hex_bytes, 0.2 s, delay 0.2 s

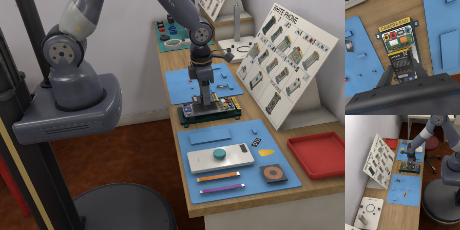R 47 530 933, 1 100 1, 11 0 -99, 53. Base. Camera 593, -6 53 84, 99 12 0

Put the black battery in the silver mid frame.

7FC8078278008008008CC800800800
